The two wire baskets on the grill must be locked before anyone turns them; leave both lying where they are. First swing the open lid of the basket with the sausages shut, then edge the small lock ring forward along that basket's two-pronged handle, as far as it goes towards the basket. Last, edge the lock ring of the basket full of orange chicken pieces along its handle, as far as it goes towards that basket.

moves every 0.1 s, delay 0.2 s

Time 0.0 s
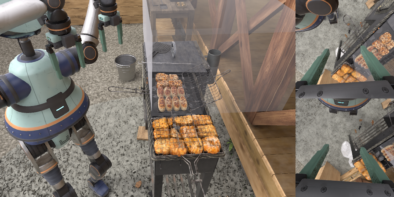C541 R436608409500600500568499574080e374567380 L463618472499600499567501574080e444582536

hold
L508503500501499498500e508503500
L521506501501496495494e516506500
L537511502502493490500
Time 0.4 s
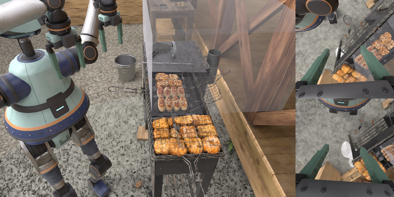C541 R436608409500600500568499574080e374567380 L463618471500600500567501574080e444582536

L551515502502491486496
L559517502503490484500
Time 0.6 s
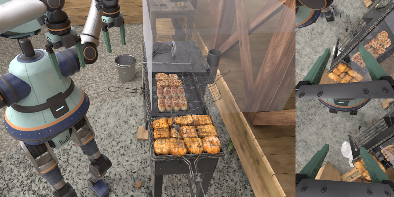C541 R436608409500600500568499574080e374567380 L467620472503600500565498576074e447583536

L562518503503490483496
L562518503503490483500
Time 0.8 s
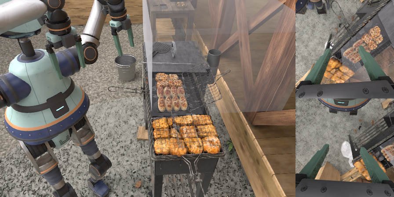C541 R436608409500600500567499574080e374567380 L481624472515599503558489581070e450584536

L562517504503489482496
L561516504503489482500
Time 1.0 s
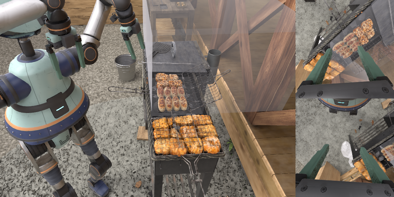C541 R436608409500600500567499574080e374567380 L491627472524597506552482584066e453584534

L561516503503490482496
L562516503503490482500e526504484
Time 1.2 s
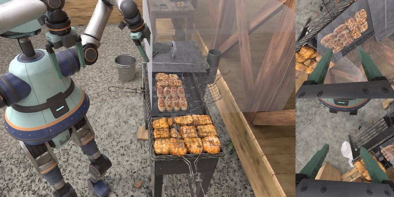C541 R436608409500600500567499574080e374567380 L507632473538592511539473588062e456583532

L562516503503489482496e530507482
L562516503503489482500
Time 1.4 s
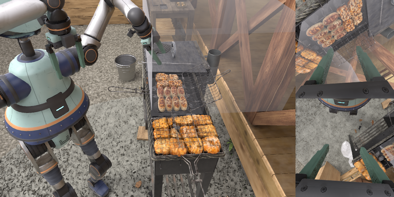C541 R436608409500600500567499574080e374567380 L520635473548586517529467590058e459582528

L561515503503490482496
L560514502503491482500e529508472
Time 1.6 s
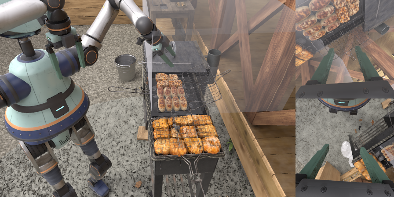C541 R436608409500600500567499574080e374567380 L533639474556579523517462591054e465584525

L561515502503490482496e533514470
L560516501502490483500e532518467
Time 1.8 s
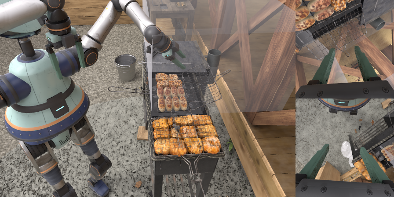C541 R436608409501600500567499574080e374567380 L546642475564571529505458591050e470583518

L559515501502490483496e532523465
L558514500503490482500e532531465
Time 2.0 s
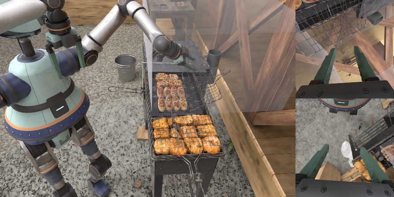C541 R436608409500600500567500574080e374567380 L559646475569562536492457590046e478586512

L556514501503491482500e529533461
L547513501502492485500e521529462
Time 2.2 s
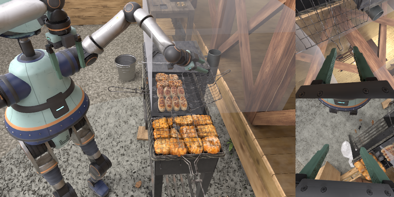C541 R436608409501600500567499574080e374567380 L572649476573553543479457588042e485591504

L536509500501494489500
L521505499501497493500
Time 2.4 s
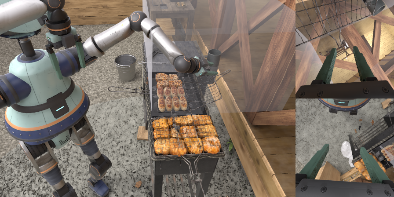C541 R436608409500600500568499574080e374568380 L584653477576543550468458585042e491598496

L509502499500500497497
L501500499500500499497
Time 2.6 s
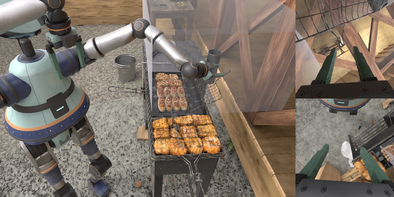C541 R436608409500600500567499574080e374568380 L590654477576537554461459583042e494604488

hold
hold
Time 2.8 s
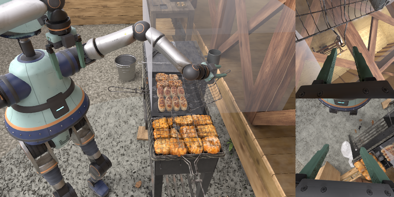C541 R436608409500600500567499574080e374568380 L591655477577536553461460583039e495605486

hold
L502501501
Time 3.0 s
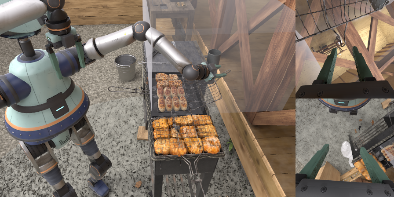C541 R436608409500600500567499574080e374568380 L591655477576535554460460583039e495605486

L508507505499501500497
R500501501500501501500 L515513509
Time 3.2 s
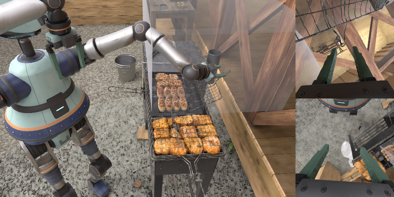C541 R436608409500600500567499574080e374568380 L591655477576536554461460583039e495605486

R502507505502505504500 L519516512500500500495
R504514510505509508496 L520513512500500500487
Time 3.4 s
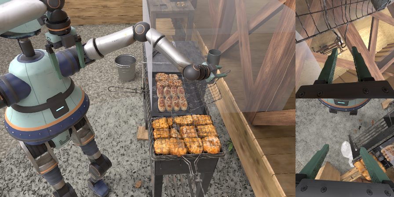C541 R436608409500600500568499574080e374568380 L593657478577536553461460583036e495606486

R506521514507513512500 L514506510499499500500
R507524517509516514497 L506498508497498500500
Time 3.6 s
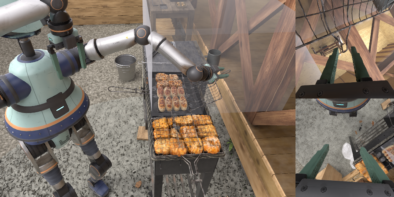C541 R436610410496600503571501570080e375568380 L598660481576536554461460583027e496610485

R506525520510518515500 L496489505494497500500
R506525520509518515497e523513502 L487482502492496500500
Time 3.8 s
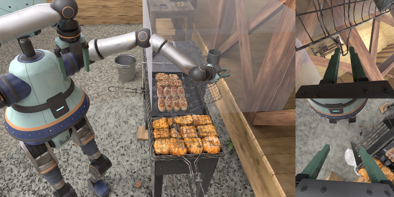C541 R437613413490599507576503565076e380570381 L600661483576536554460461583023e497613484

R507525520509518515500e523514501 L478474501490494500500
R508524520509517515500e522517498 L470470502488491501500
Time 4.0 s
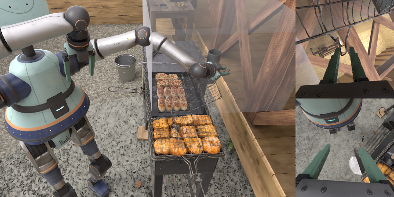C541 R439620418478596519585509552070e386573380 L599658484575539554458465584023e497611485

R508524520509517515500e521519496 L460468502486489501500
R509524520510518515495e519520494 L451468502485487501500e484477528
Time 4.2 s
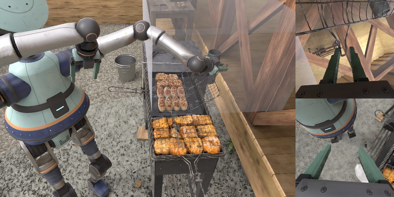C541 R441625422470591529590516541070e391576381 L594652483572544554454472584023e495606489

R509524521510518515500 L446473502484484500500
R509524520509518515497 L445479501484483498500
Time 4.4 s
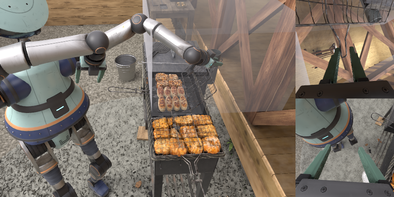C541 R443631427464585539592524531066e395580380 L584645483567550554447481583023e492600494

R509524520509518515500 L445486501484481497500
R510523520509517515500 L445491501484479495500
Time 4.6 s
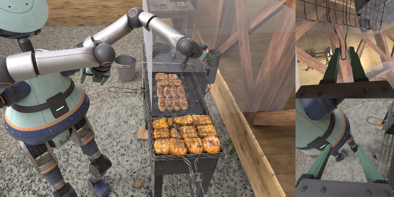C541 R445636431461577550592533520062e400585379 L573639483561557555438491578023e489596500

R511523520510517515500 L447497501483477493500
R512523520509518515495e510521491 L451502501483475491500e490493512
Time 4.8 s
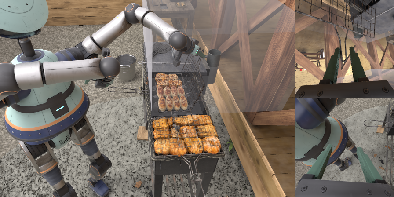C541 R447641436460569561590542511062e403590377 L561636483555562556428502569023e486593505

R512523519509518515500e509521492 L455506501483473489500e488488507
R512523519509518515497e508523491 L458509500484473488500e488488505
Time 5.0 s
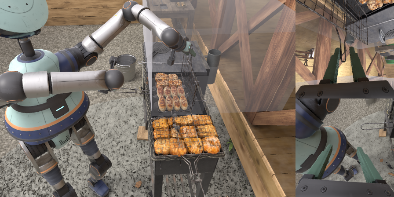C541 R449647440461559571585552503058e406595375 L550635483549566557418514555023e483591508

R512523519509518515500e507527488 L461512499484472487500e490492505
R513523518509518515500e506532484 L464514499485471486500e490491503
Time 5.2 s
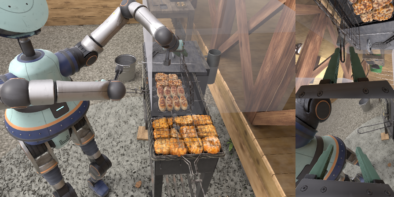C541 R452651444465550579579562496054e408600373 L540637483544569557410527535023e481589510

R513523518510518515500 L466516500485470486500e491492502
R513523518509518515495 L467517499486471486500e495497504
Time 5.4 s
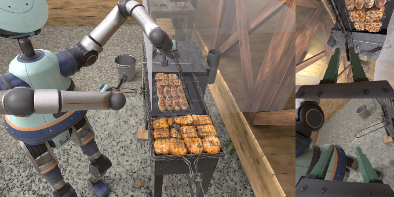C541 R454657448471541587570571490054e410606371 L532640483538572558409539512023e478587512

R514523518509518515500 L467521499488471486500
R514524518509518514500 L468525500489470487500
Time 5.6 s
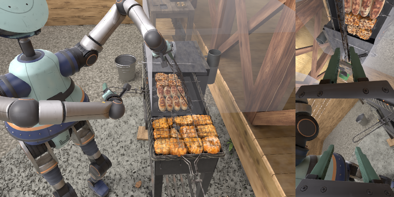C541 R456660451477533591562577488054e411613368 L526642483534574558411546494023e476585512

R514525517509518515500 L468529499490470488500
R515524516509518515495 L468533499491471489500
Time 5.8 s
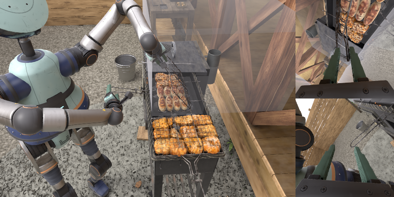C541 R460667456488522597548586486049e412620366 L517648483528577558423554466023e476585513

R515524516509518515500 L471537500493473491500
R514524516509517515497 L476537499495477494500
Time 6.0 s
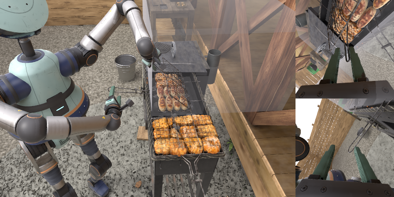C541 R462671459496517599540591486049e412627365 L512652483523578558434556451023e476586513

R515524516509517515500 L481533499496481496500
R515524515509517515500 L486528499497485497500
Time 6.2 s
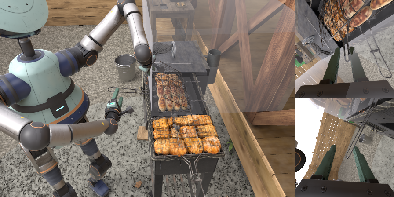C541 R466677464511508599524597489041e412636364 L504662483515580558453557433023e477587513

R512520512507515512500 L489525500498489498500
R508515508505511509500 L492521500499492499500
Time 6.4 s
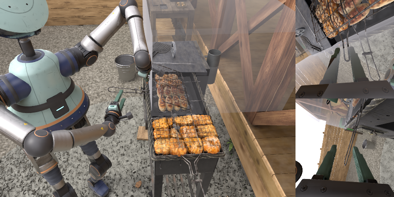C541 R470683467523503597512599494041e411645364 L500669483509581558463557426023e479588511

R504508504503506505500 L496512500500495500500
L499504500500498500500
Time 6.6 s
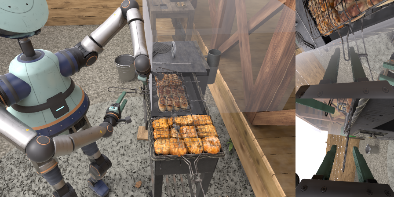C541 R472687469532501595503600498041e410654365 L498674483506582557470556423023e481589509

hold
hold
